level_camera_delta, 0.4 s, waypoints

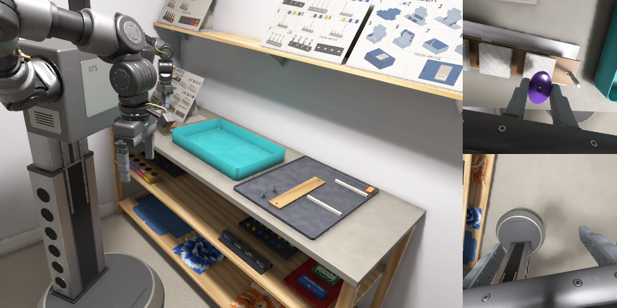R -188 385 683, 1 100 0, -23 0 -97, 110. L -311 585 1729, 0 100 0, 55 0 -84, 31. Base. Camera 733, 4 44 90, 100 -9 0

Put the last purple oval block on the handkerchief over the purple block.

R501500500500500500500 L500500500500500500494 B501500503
